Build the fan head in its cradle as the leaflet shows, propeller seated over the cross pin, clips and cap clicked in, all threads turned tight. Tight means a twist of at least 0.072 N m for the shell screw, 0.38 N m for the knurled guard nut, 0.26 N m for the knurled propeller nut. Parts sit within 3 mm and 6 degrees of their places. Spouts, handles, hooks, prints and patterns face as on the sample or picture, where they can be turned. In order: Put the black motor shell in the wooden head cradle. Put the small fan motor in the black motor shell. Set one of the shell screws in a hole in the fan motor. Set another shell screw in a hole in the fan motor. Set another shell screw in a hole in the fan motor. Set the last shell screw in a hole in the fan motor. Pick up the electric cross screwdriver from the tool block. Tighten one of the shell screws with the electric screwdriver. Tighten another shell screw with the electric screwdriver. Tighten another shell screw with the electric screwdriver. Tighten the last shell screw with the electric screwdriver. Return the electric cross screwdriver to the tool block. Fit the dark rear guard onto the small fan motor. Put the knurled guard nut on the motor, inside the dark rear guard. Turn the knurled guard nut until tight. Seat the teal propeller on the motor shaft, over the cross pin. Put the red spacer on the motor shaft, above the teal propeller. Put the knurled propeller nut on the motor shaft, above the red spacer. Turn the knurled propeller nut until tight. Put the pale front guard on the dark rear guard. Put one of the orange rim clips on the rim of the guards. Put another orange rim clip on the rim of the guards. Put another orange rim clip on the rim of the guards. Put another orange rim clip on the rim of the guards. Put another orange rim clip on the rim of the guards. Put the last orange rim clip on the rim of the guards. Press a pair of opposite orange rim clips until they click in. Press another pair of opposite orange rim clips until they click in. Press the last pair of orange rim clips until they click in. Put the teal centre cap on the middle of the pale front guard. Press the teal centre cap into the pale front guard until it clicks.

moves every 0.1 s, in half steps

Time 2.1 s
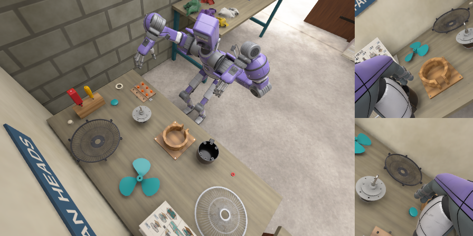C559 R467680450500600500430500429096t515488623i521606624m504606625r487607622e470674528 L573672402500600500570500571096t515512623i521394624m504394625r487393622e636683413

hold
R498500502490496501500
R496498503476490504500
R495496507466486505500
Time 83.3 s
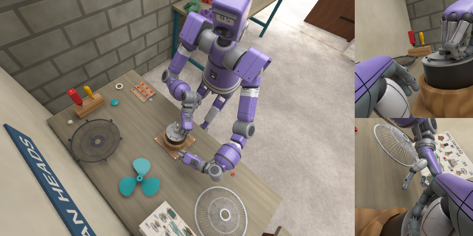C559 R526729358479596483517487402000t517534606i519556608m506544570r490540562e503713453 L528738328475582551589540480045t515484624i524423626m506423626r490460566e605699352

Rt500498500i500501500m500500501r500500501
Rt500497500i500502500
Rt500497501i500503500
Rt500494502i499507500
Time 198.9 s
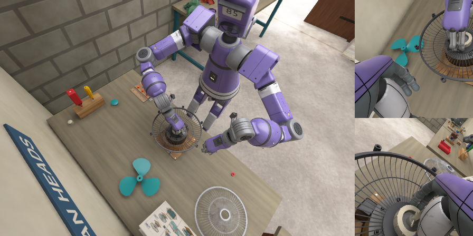C559 R515721359500600501581501441057t515511625i524583626m507582626r490540565e469666440 L557689320525597506595474519045t515484624i524423626m506423626r490460566e636662332

R502498498500392500500
R502498498500390500500
R504500499500392500500
R504500499500390500500e559472406
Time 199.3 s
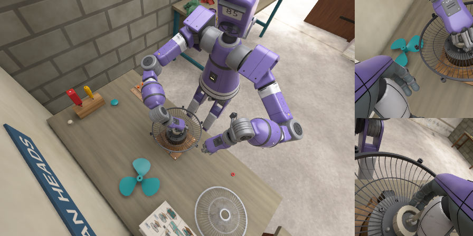C559 R515721359500600500600500503057t515511625i524583626m507582626r490540566e478665423 L557689320525597506595474519045t515484624i524423626m506423626r490460566e636662332

R502500500500406502500t500504500i500496500m500495500
R500498500500446502500
Rt500504500i500495500m500494500
Rt500499500i500494500m500494500
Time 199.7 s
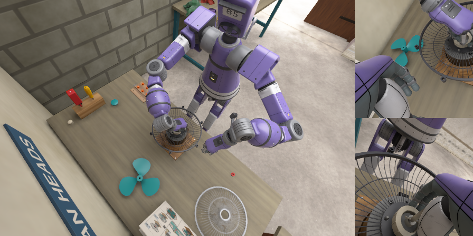C559 R516721359501600500585500552050t515513625i524579626m507578626r490540566e484661413 L557689320525597506595475519045t515484624i524423626m506423626r490460566e636662332

Ri500494500m500499500
R498500500500498502500t500507499i499497499m499497499
R498502498500514500500t501518498i499494499m499493498r500500498
R498502498500554500500t502526495i499489498m499489496r500500497e465506540
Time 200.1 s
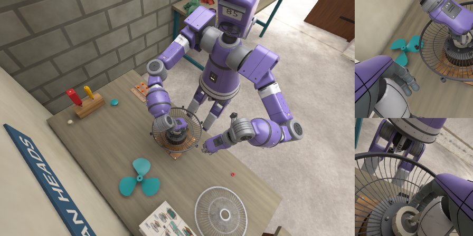C559 R516721359500600500585500553049t515513624i524577626m506576626r490540565e484661414 L557689320525597506595475519045t515484624i524423626m506423626r490460566e636662332

R498502500500590500500t502525495i499488498m500488496
R496500503500606500500t502525494i499486497m500486496r500500497
R496500503500610500500t502525495r500500497e443510593
R498500502500610500500t503525495
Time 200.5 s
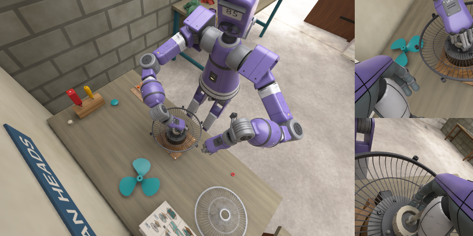C559 R515721359499600500599501484046t514515624i524577625m506576625r490541561e473664429 L557689320525597506595475519045t515484624i524423626m506423626r490460566e636662332

R498500502500606498500i498486498r500501497
R498500502498602498500
R499500504498598498500e482508553
R501502504500594500500t504525495r500501498
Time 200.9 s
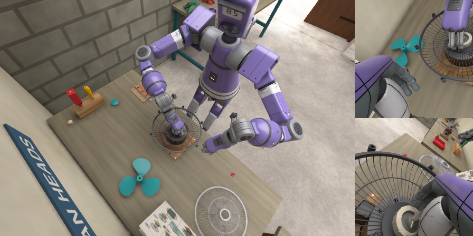C559 R515721359500600500564500423046t514515624i524577626m506576625r490542558e467664443 L557689320525597506595474519045t515484624i524423626m506423626r490460566e636662332

R501502504500594500500
R501502504500598500500
R503502504500604500500r500501499
R503500504500608500500
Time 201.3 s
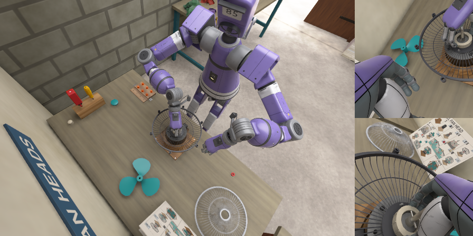C559 R515721359500600501501501400046t514515624i524577626m506576625r490543557e470673445 L556689320525597506595474519045t515484624i524423626m506423626r490460566e636662332

R502500502500608500500
R504500501500610502500
R504500501500610502500e575548432
R504500501500578502500
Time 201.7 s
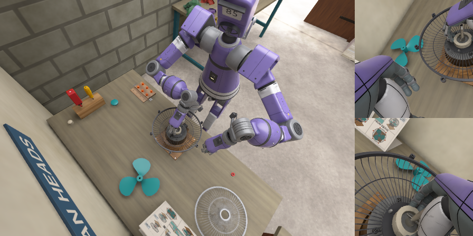C559 R515721360501600500432501427046t514515624i524577626m506576625r490543556e482684435 L556689320525597506595474519045t515484624i524423626m506423626r490460566e636662332

R504500501500540502500
hold
hold
Rt504523496i498487498m500488497
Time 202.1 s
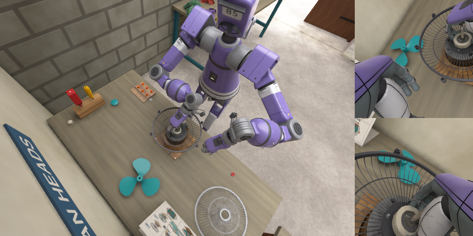C559 R515721360500600500420500440046t515515624i524577626m506576625r490543556e486686432 L556689320525597506595474519045t515484624i524423626m506423626r490460566e636662332

R504500499500500500500t501510499i499494499m500494499
Rt499500500i500501500m500501500
R504500499500492500500t500499500
R502500500500456500500t500498500i500501500m500501500
